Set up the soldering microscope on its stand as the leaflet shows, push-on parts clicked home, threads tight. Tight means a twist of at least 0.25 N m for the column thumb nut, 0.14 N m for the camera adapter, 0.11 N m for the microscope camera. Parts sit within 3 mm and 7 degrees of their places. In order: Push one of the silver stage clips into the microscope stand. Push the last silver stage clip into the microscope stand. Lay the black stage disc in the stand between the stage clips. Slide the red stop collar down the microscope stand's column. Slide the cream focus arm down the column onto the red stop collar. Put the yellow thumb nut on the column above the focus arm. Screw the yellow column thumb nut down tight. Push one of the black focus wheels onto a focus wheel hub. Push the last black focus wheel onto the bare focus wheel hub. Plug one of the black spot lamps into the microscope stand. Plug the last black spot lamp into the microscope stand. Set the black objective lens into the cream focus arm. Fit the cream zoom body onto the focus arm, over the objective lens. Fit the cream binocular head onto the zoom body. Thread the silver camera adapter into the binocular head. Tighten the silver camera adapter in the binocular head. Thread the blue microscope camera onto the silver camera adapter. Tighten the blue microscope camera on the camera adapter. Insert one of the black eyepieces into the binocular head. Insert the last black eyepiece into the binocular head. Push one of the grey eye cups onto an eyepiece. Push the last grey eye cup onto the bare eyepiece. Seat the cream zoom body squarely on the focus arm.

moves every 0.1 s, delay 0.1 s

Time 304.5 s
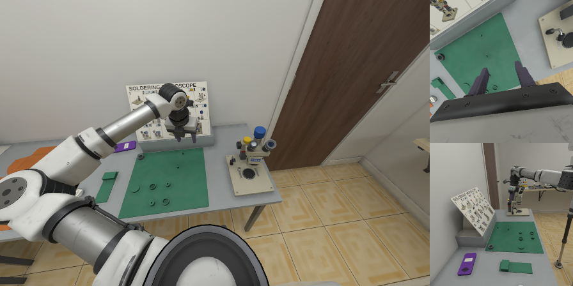C546 R468608363502598520600498497056e414565279

R466511510497467495500e497506494
R466511509497466496500e498505496
R467511509498466496500
R466511510498466495500
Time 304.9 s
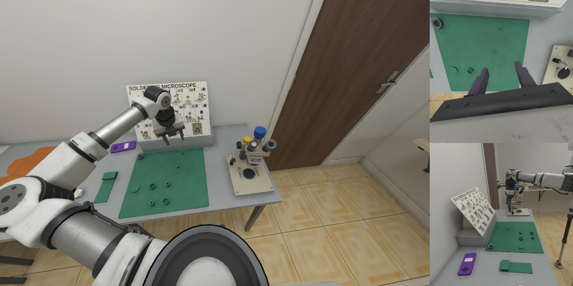C546 R454613367502599516589491545056e413567277

R466512510497466496500
R466512510497466496500
R467511510497467497500
R466511509498466497500
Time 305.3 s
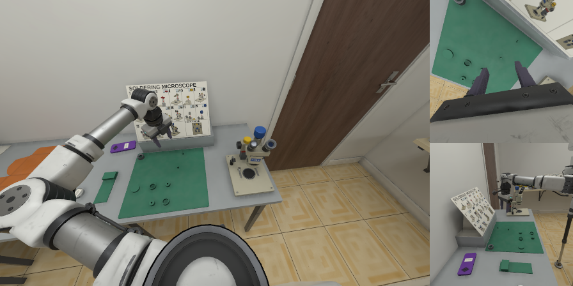C546 R439617371501599512555489583056e413569277

R466511509498466497500
R465511510498466497500
R466511510497466498500
R466511510497466499500
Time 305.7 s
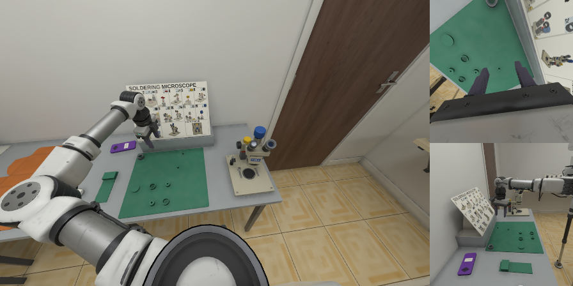C546 R425622375501600509508491599056e414571279

R466511510498466499500
R466511510498466499500
R465512510498466499500
R466514510498466500500
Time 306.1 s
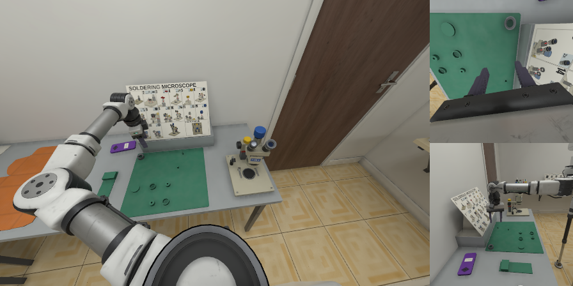C546 R410627379501600505459496591056e416572285

R467518510498467500500
R469521509498469500500
R474527508498474500500
R480531506499481500500
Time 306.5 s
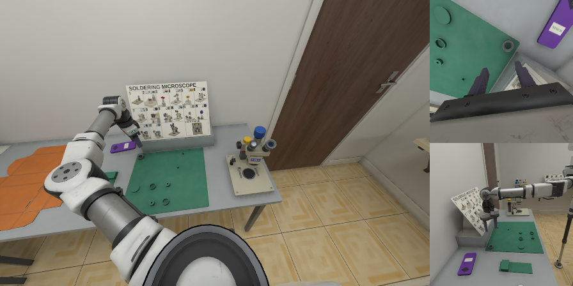C546 R397634383500600502421499562056e421575294

R488536504500489500500
R495537502500496501500
R499534501
R500526500
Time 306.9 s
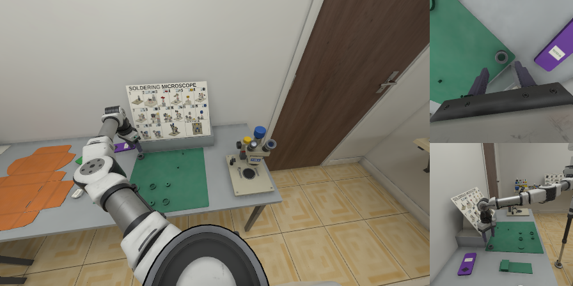C546 R391649384500600500411500545056e426582301

R500514500500500500500
hold
hold
hold
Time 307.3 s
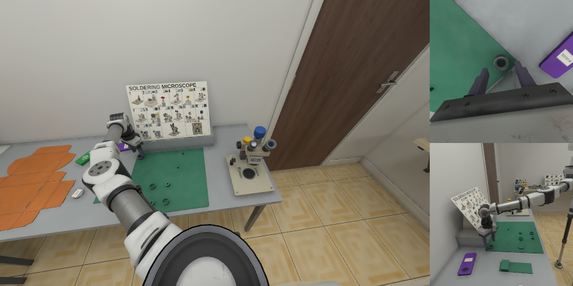C546 R391656384500600500411500545056e427586302

R500507500
R500514500
R500516500
R500514500
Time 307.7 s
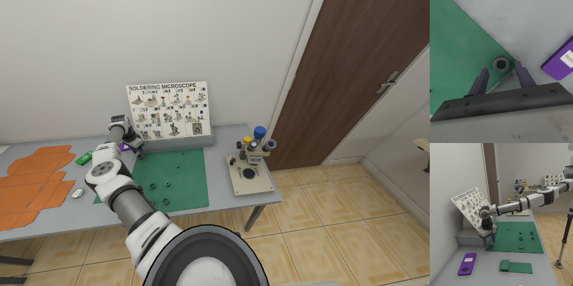C546 R391660384500600500411500545056e428587302

R500513500
R500512500
R500507500
hold
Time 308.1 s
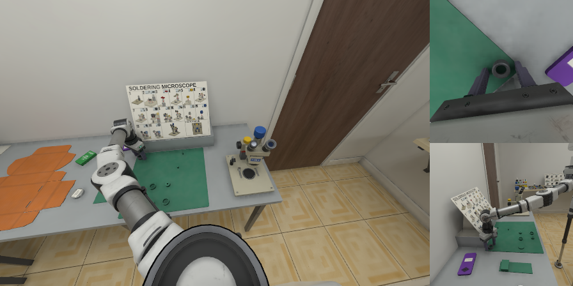C546 R391665384500600500411500545056e429590303

R500501500
R500501500500500500460
R500500500500500500460
R500500500500500500460
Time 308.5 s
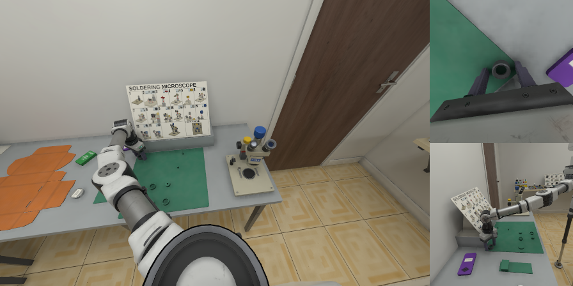C546 R391665384500600500411500546056e429590304

R500500500500500500460
R500500500500500500462
hold
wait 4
R500489500
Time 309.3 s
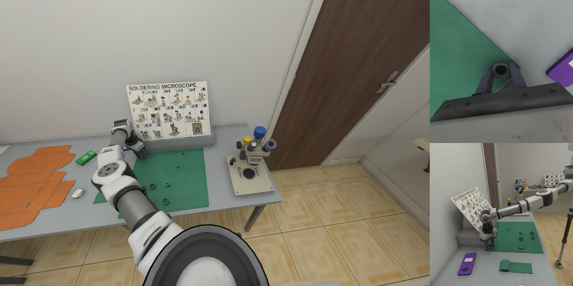C546 R391665384500600500411500545035e429590303

R501476500
R503463499500504500500
R508457497501509500500
R517460494501518500500
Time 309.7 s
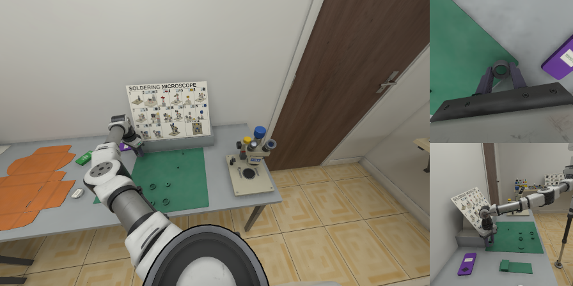C546 R391656384500600500412500547035e426586301

R525467492502528500500
R529476491502533500500e485493475
R530481491502534500500e487496477
R531486491502534500500
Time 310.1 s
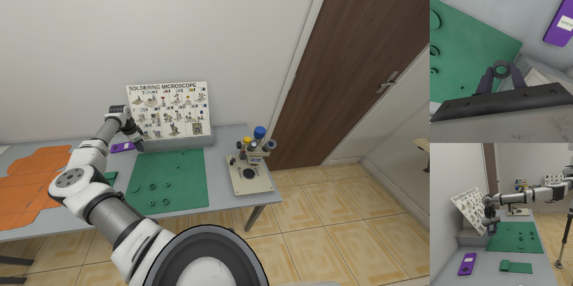C546 R400642381499600503434497575035e419580290

R530488490502534501500
R530486491502534501500
R530488490502534501500
R530489491502534502500
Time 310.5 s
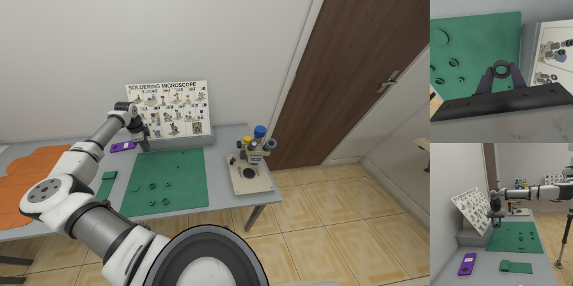C546 R413635378500600507478493597035e415576283

R530488491502534502500
R530487491502534502500
R530487491503534503500
R529488491503534503500
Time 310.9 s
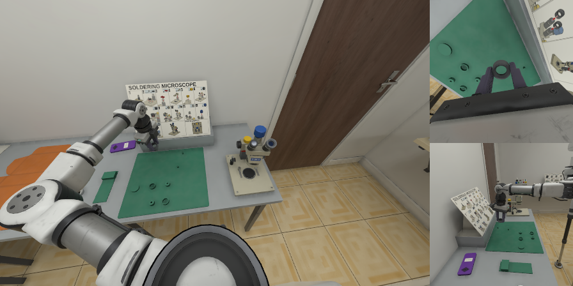C546 R426629374500599510528490595035e413573278

R530488491502533503500
R530488491502533504500
R529488491503534504500
R529488491503534504500
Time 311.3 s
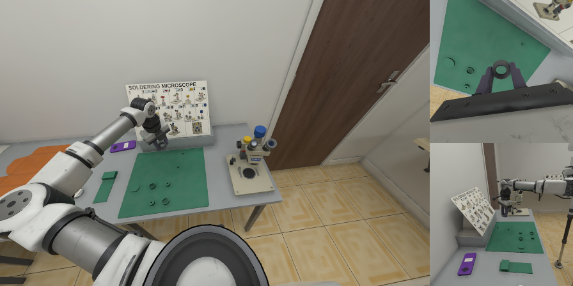C546 R438624370501599514570490570035e412571275

R529487491502533505500
R530487492502533505500
R530488492502533505500
R530488491503533506500
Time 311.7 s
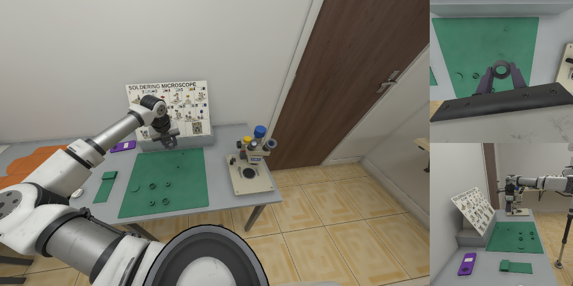C546 R451619366501598518596494528035e412568274

R529487491503534506500
R529488491503534506500e501499504
R529488492503533506500
R530488492503533507500
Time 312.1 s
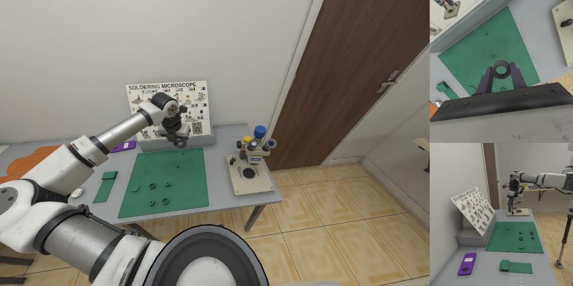C546 R463614362501598521598503479035e412566275

R529488492502533508500
R529487491502533508500
R530488491503532508500
R529487492503532508500
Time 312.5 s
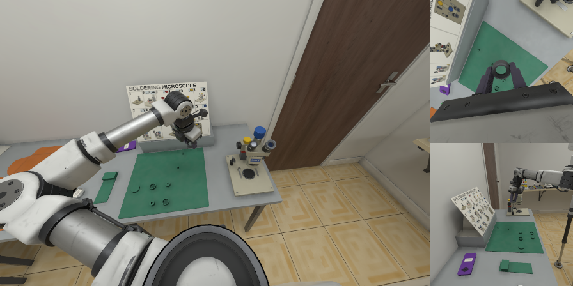C546 R476609359501597525575515436035e414564278

R529487492503533508500
R529488492503533508500
R530488492503532509500
R530487492503532510500
